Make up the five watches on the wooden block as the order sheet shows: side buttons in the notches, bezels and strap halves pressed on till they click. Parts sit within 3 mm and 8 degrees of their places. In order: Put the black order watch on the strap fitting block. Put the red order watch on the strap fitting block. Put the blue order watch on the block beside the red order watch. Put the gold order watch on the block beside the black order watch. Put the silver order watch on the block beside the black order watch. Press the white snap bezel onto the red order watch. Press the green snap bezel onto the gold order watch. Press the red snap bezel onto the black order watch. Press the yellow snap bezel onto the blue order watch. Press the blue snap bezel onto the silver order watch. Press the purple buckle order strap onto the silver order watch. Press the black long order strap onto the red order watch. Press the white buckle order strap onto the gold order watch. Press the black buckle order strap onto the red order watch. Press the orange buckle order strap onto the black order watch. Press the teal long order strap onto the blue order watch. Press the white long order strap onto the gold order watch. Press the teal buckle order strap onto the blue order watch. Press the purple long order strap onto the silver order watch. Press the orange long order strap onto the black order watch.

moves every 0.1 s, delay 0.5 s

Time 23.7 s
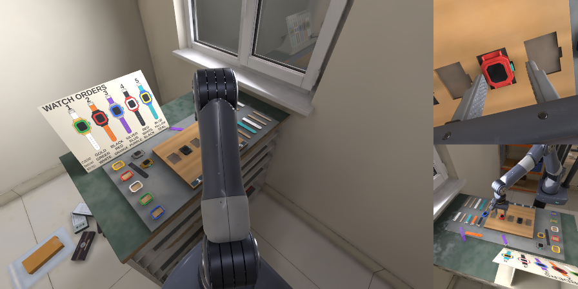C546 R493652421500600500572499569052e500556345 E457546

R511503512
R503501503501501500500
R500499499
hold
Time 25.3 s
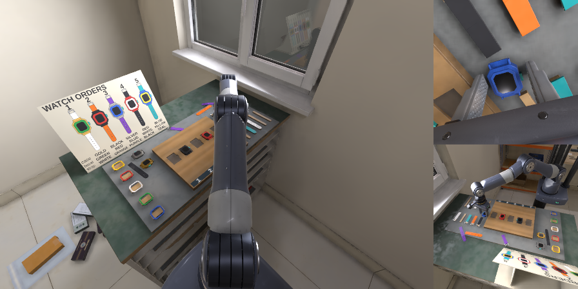C546 R514662443500600500586500550052e511583361 E457546

hold
hold
hold
R500489498500499500500
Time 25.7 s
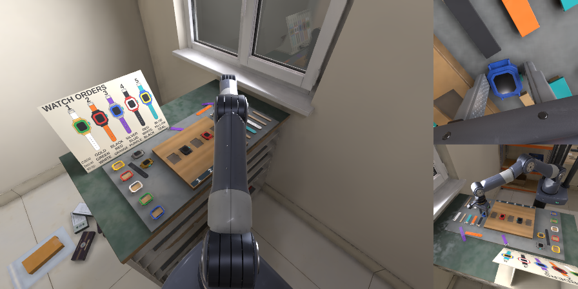C546 R514662444500600501586500550044e511583361 E457546

R498478497500498500500
R490472490500493500500
R480474481499488500500
R474482475499486500500
R473493474499487500500
R478504478500490500500
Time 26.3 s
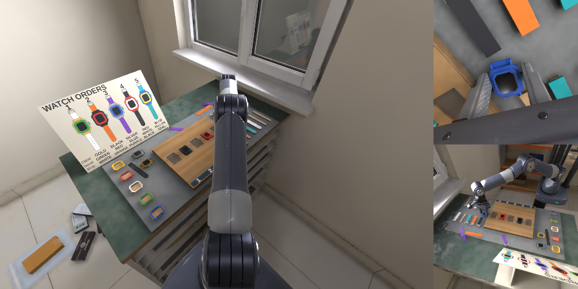C546 R514661443500600500586500551041e511581361 E457546

R486509485500493501500
R493506492
hold
hold
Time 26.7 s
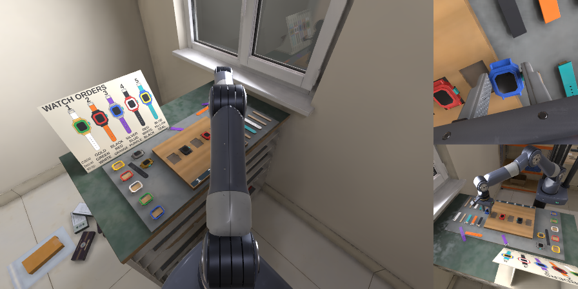C546 R507651437500600500578500563041e507570355 E457546

R501505499
R501511499
R501512499501500500500
R500508499
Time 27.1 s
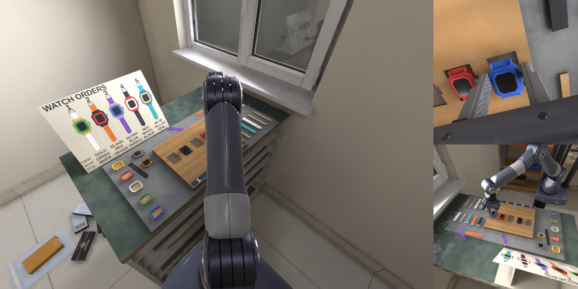C546 R500653431499600499570501571041e504565352 E457546

R500503499
R500501499
hold
hold
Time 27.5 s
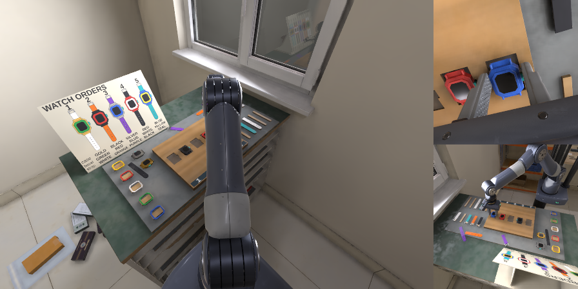C546 R500657431499600499570501571041e504566352 E457546

R500500499500500500514
R500500499500500500511
hold
hold
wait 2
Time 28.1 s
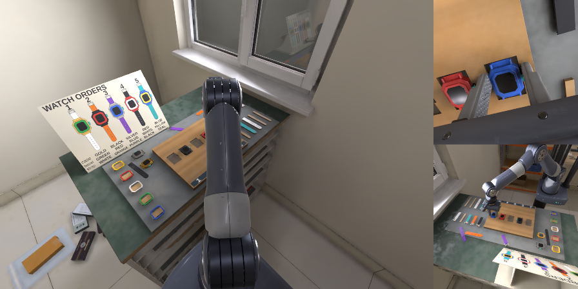C546 R500658431499600500570500571041e504566353 E457546

R497487497500502500504
R490477492500506500500
R473481479500514500500
R457493467500521500500
R448497461500527499500
R447498460499531500500
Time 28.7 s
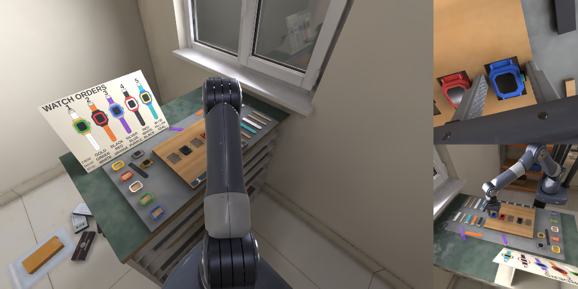C546 R500658431499600500570500571052e504566353 E457546

R448499461499534500500
R447500460500536500500
R448500461500536500500
R448499461499536501500
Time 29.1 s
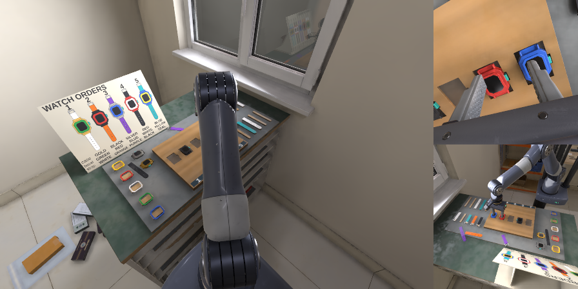C546 R489652423499600500583500556056e499558346 E457546

R448499461499534501500
R449499462500532500500
R452499465500528500500
R457500468500524500500
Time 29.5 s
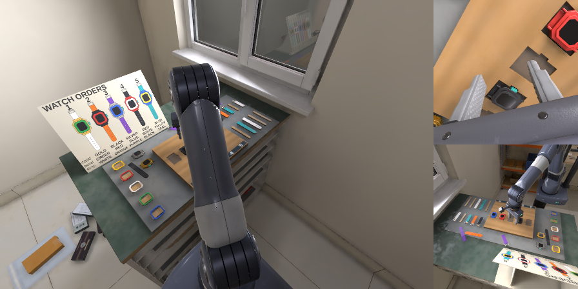C546 R466652406500600501600500510056e488550336 E457546

R468503475500517501500
R477505482499511501500
R488503490499506500500
R497500497500502500500
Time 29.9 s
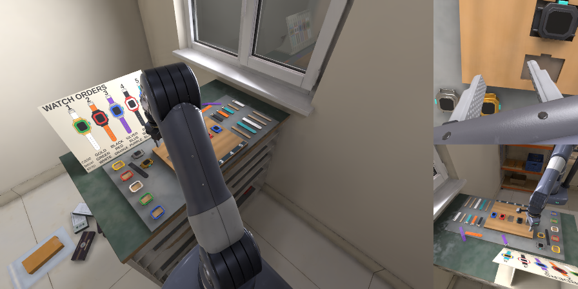C546 R443652390500600500592500460056e478547328 E457546

hold
hold
hold
hold
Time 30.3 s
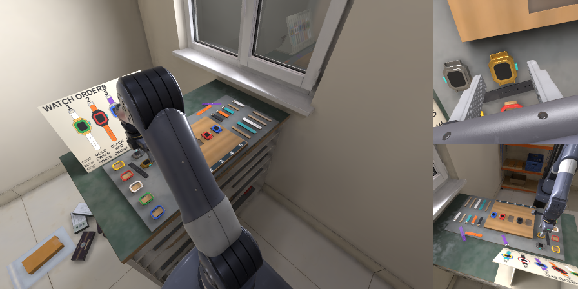C546 R427653379500600500577500437056e471547323 E457546

R501500500
hold
hold
hold
R500511500
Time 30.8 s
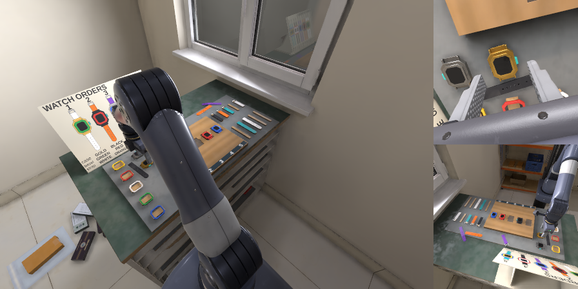C546 R426653378500600500576500435056e470547323 E457546

R500523501
R500523501
R501514500
R501506499
R501501499
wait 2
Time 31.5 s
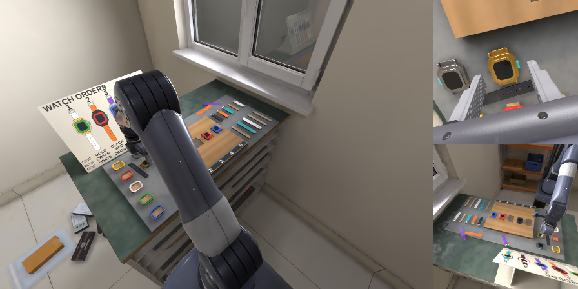C546 R426659378500600500576500435056e469550325 E457546

R501499500500500500476
hold
hold
hold
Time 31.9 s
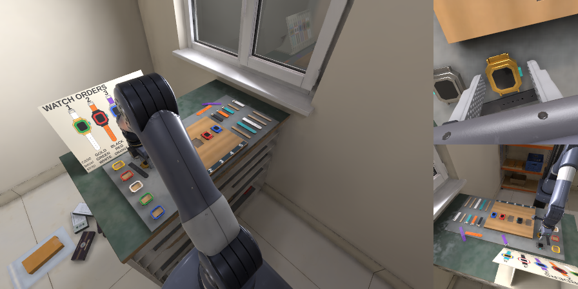C546 R426663378500600500576500435056e468551327 E457546

hold
hold
hold
hold
R501487500501495500500
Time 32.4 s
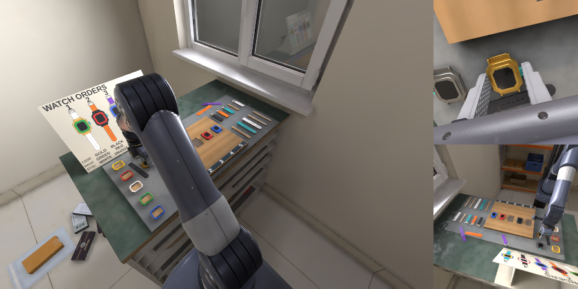C546 R426663378500600500576500435042e468551327 E457546

R504475500500488500500
R513472501500477500500
R523477503500466501500
R527486503500462501500
R529492503499460500500
R528497504500460499500
R529499504500460500500
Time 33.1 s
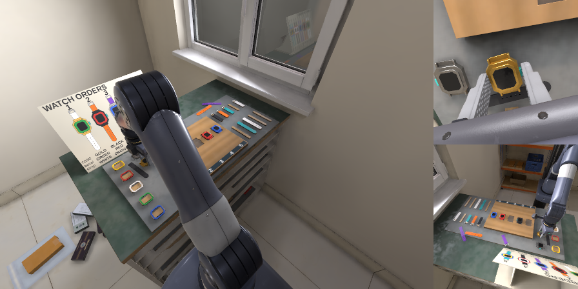C546 R427657379500600501581500442041e469549325 E457546

R529499504500460500500
R530500504500461500500
R527505503500466499500
R522509502500473500500
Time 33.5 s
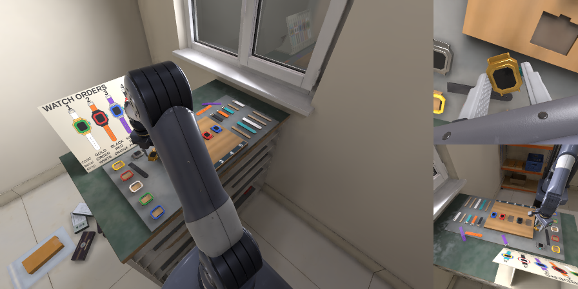C546 R437651380499600500600501493041e477544322 E457546

R513508501500484500500
hold
hold
R500499499
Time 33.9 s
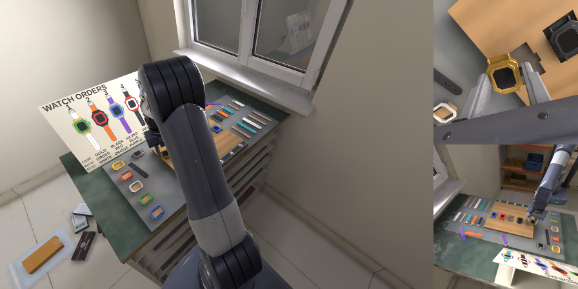C546 R450651382500600500586500551041e483541322 E457546

hold
hold
R500505500
R499510500501500499500
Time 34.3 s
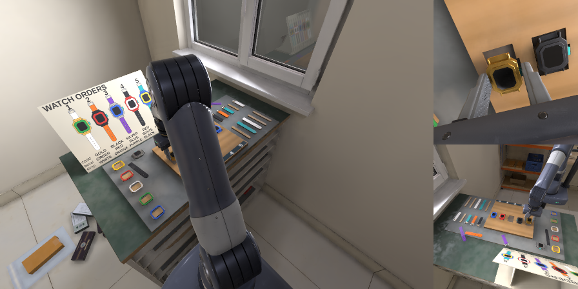C546 R456654382500600500570500571041e485542324 E457546

R499511500
R500508500
R501504500
hold
hold
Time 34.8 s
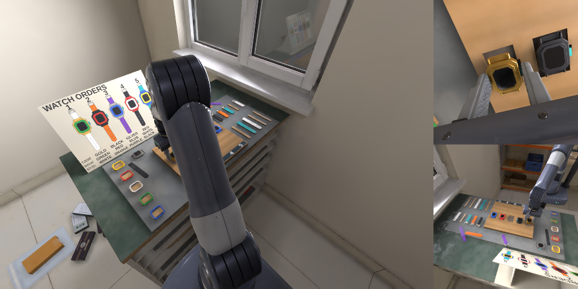C546 R455655383500600500570500571041e484542324 E457546

R500499499500500500514
R500499499500500500511
hold
R501500500
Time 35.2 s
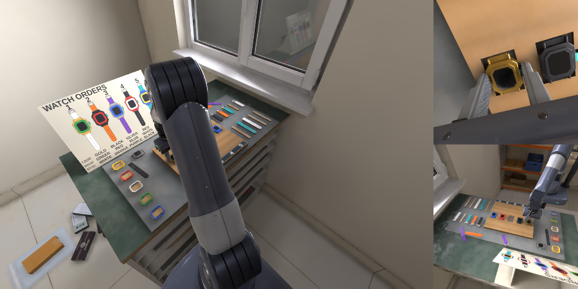C546 R455658383501600501570499571041e483543326 E457546

hold
hold
hold
R496487500500495500504
R489477502500487501500
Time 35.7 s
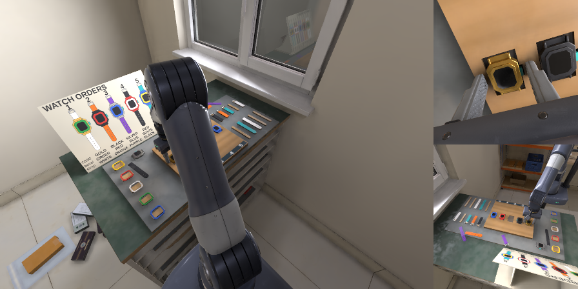C546 R455658383501600500570499571052e483543326 E457546

R475482505500475501500
R463493508500464500500
R459499508500458500500
R462500507500457500500
R464499507499457501500
R464499507499458501500
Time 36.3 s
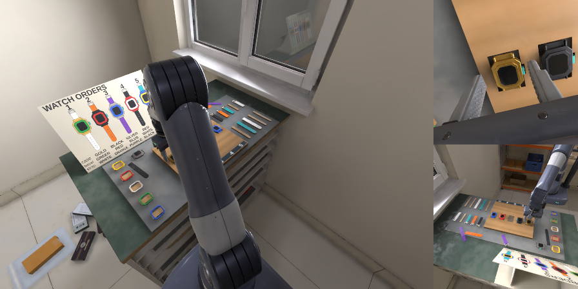C546 R453653383501600501563499577056e483542324 E457546

R462500508500457501500
R461501508500458501500
R466503507500466501500
R472504505500475500500
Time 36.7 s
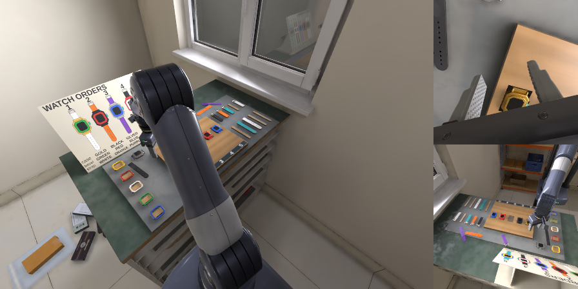C546 R436652387501600501509499600056e475547327 E457546

R485503502501486500500
hold
hold
hold
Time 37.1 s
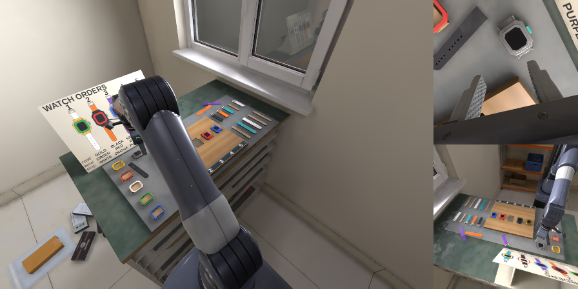C546 R420652390500600499448501585056e466556331 E457546

R501512500
R502523500
R502523500
R501513500
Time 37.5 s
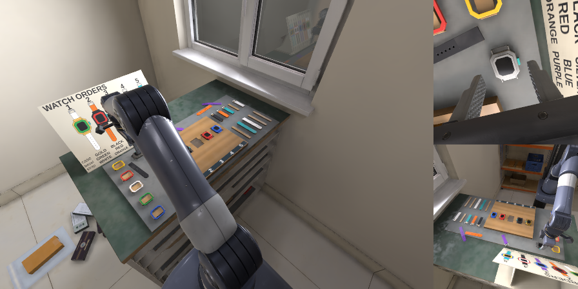C546 R412653392501600500429500570056e461561332 E457546

R501506499
hold
hold
hold
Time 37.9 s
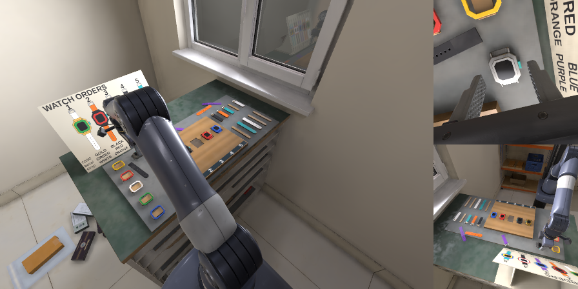C546 R412659392501600500429500570056e461563333 E457546

R501499500500500500476
hold
hold
hold
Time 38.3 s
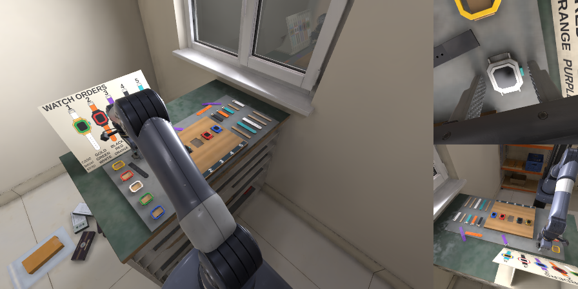C546 R412662392500600500429500570056e460564334 E457546

hold
hold
hold
hold
R502486500500503500500
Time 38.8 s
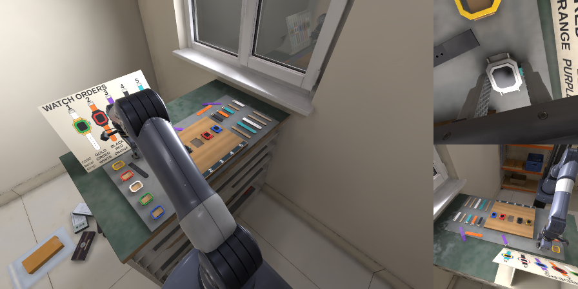C546 R412662392500600500429500570042e460564334 E457546

R507473501500507500500
R525469505500517500500
R544476509500528500500
R555487512500536500500
R559495513500540500500
R559499512499541500500
R558499512500542500500
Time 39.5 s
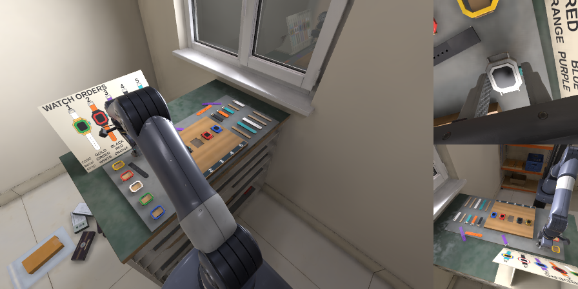C546 R413657392500600500433500574041e462561333 E457546

R557499512500541499500
R559499512500541499500
R557499512500536500500
R551500510500530500500
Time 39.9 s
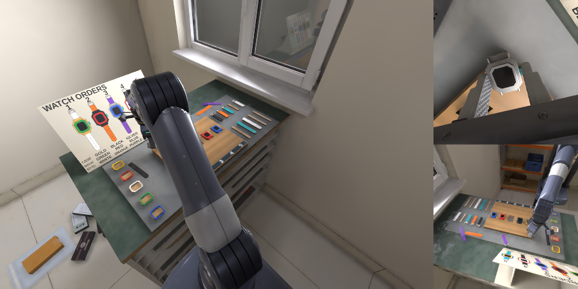C546 R435651397500600500477500597041e474553333 E457546

R538505508500522500500
R525510505500515499500
R513507502500508499500
R505502500
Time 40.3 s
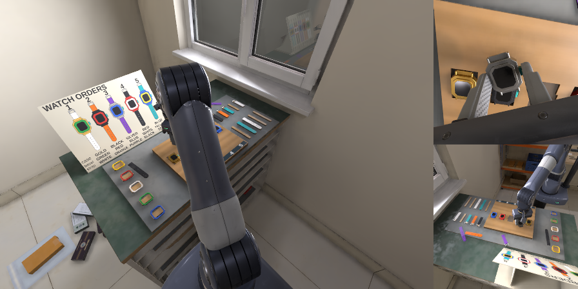C546 R460651402500600500539500592041e486549334 E457546

hold
hold
hold
hold
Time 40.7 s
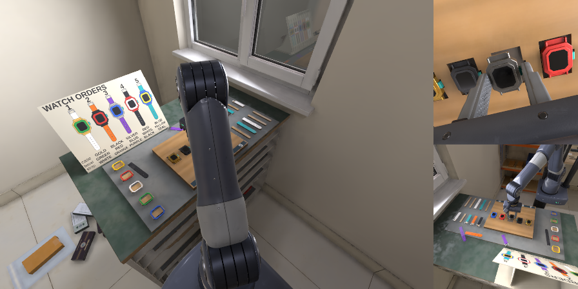C546 R477653406499600500569501573041e494549336 E457546

R499499499
hold
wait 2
R501505499
R501511499
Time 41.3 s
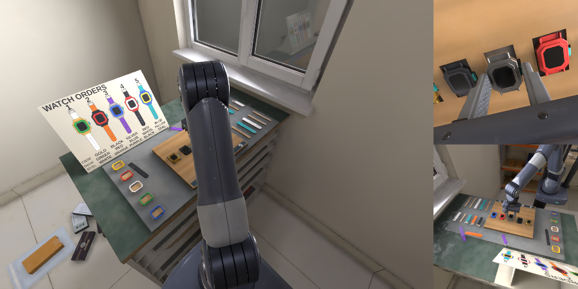C546 R479654406500600500570500571041e494549337 E457546

R500512499
R500509499
R500505499
hold
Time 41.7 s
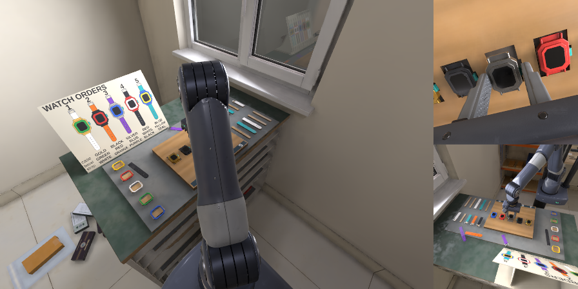C546 R478654406500600500570500571041e494549336 E457546

hold
R501500499501500500514
R501500499501500500511
hold
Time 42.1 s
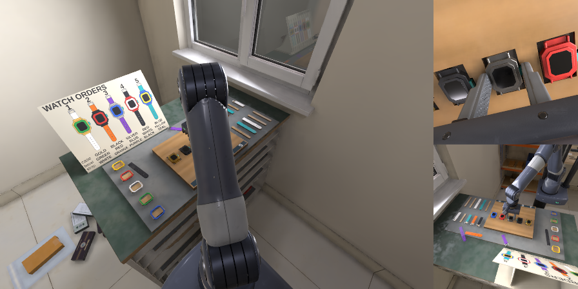C546 R478658406500600500570500571041e494551338 E457546

R500499500
hold
hold
hold
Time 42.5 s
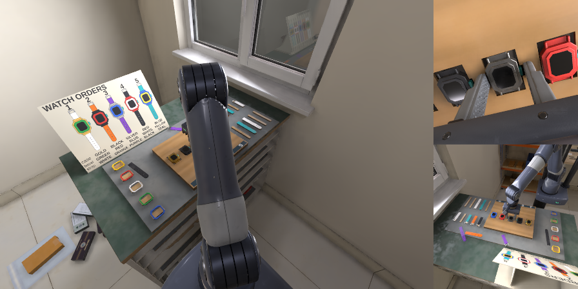C546 R478659406500600501570500571052e494551338 E457546

R497487496500497500500
R491476489500492500500
R476481474500483500500
R461493459500473500500
R454498452500464500500
R454499451499460500500
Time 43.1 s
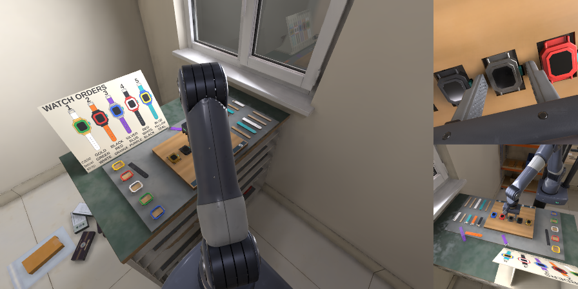C546 R478658406500600501570500572052e494550338 E457546

R454500451499458500500
R454500450500456500500
R455499452500457501500
R454499452499459501500
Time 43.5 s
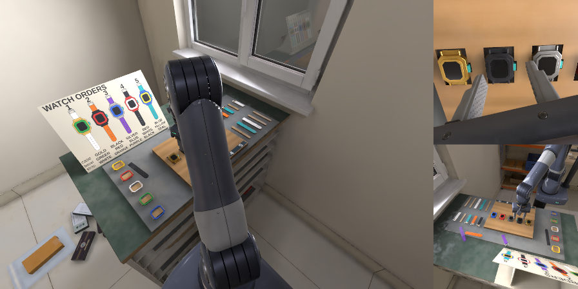C546 R465652393500600501544499590052e490544329 E457546

R457500455499464500500
R462500460500471500500
R470501468500479501500
R478502476499485501500
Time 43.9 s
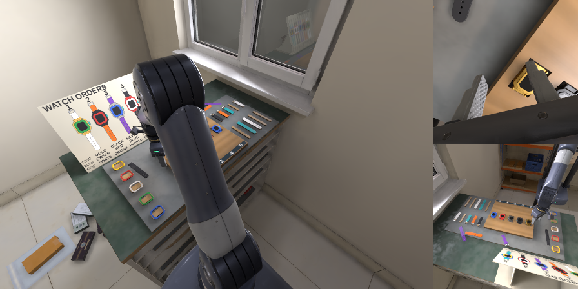C546 R445652372500600501481499598052e482540318 E457546

R489502488499493500500
hold
hold
hold
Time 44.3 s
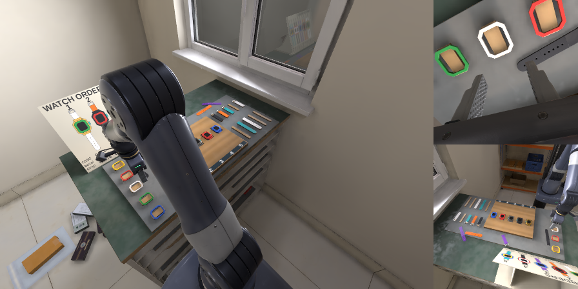C546 R427652353501600501436500577052e474538310 E457546

hold
hold
hold
R502500501
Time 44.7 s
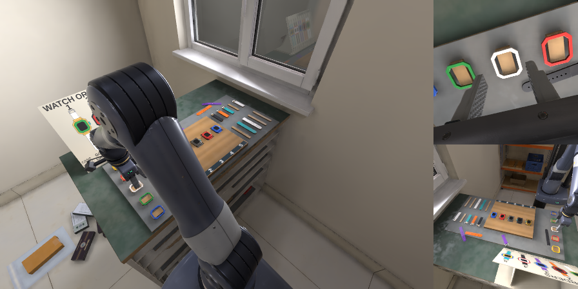C546 R422653349501600500429500570052e471539308 E457546

hold
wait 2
R500511500
R499522500501500500500
R500522500
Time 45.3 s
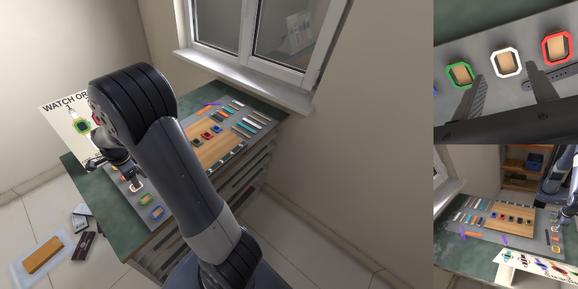C546 R423653349500600500429500570052e471539308 E457546

R501514499
R502507500
hold
hold
hold
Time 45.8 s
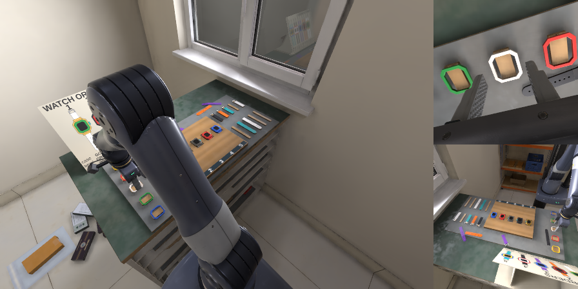C546 R422658349501600500429500570052e469541310 E457546

R500499499500500500479
hold
hold
hold
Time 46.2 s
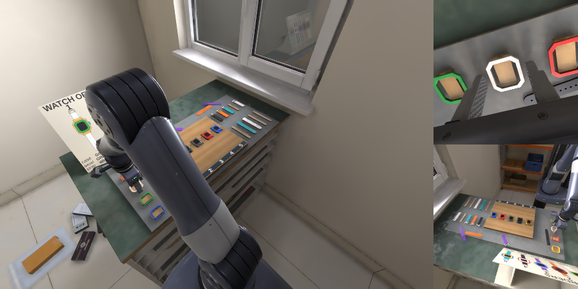C546 R422662349501600501429500570052e467542311 E457546

hold
R501500500
hold
hold
R502487501500502500500
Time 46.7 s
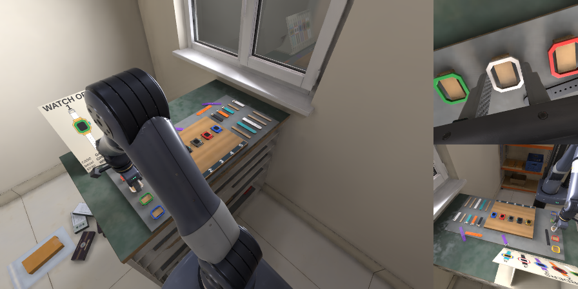C546 R422662349501600501429500570040e467542311 E457546

R506475505500505500500
R519474519500511500500
R533482533500518500500
R540491540500524500500
R542497543500527500500
R543500543500529500500
R544500544500531500500
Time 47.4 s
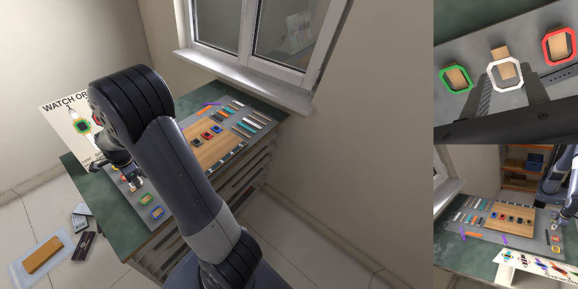C546 R424655351501600501433500574039e470540310 E457546

R544500544500533499500
R543500544500533499500
R542500543500532500500
R543500544501531500500
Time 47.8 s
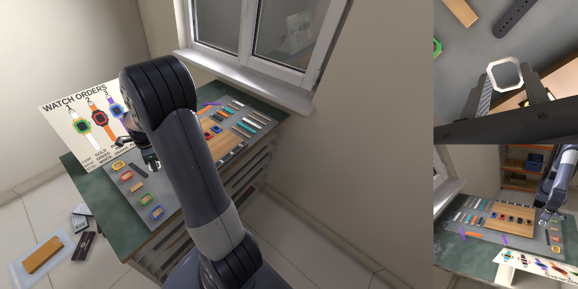C546 R441652369500600500464500593039e478539315 E457546

R544500544501530499500
R543499543500528499500
R539499540500524500500
R534500535501520500500
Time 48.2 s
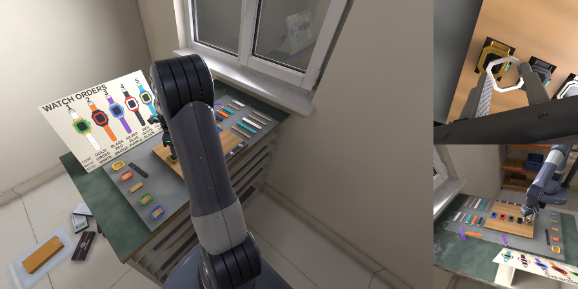C546 R460652388500600499513501599039e486542325 E457546

R527504527501515500500
R519507518501510500500
R509505509
R503501503500501500500
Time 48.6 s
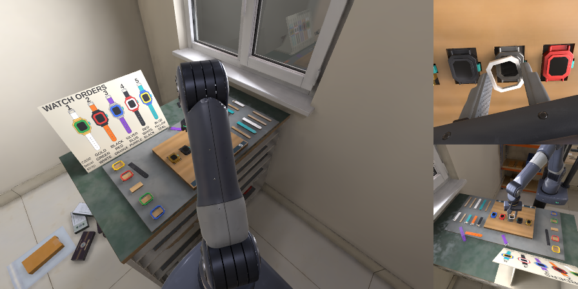C546 R479652407500600499554501584039e493548335 E457546

hold
hold
hold
hold
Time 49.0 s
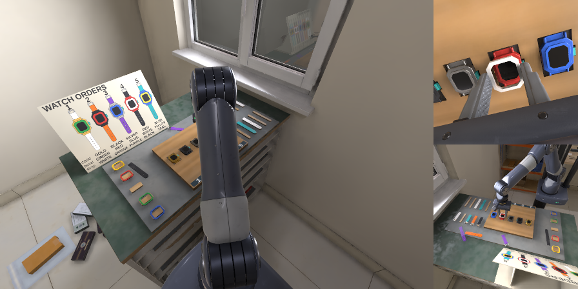C546 R490654417499600500570501571039e499554343 E457546

R499499498
hold
hold
R500499499
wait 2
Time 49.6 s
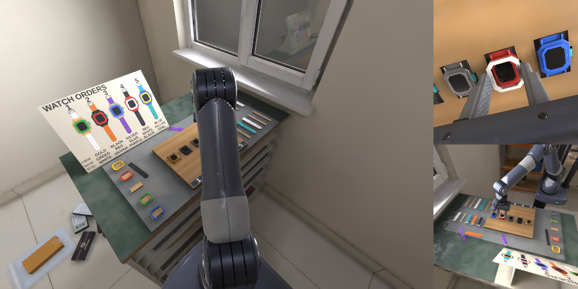C546 R490654418499600500570501571039e499555344 E457546

R501503498500500499500
R502507498
R501509498
R501508499
R500505500501500500500
R500503499
R500499499
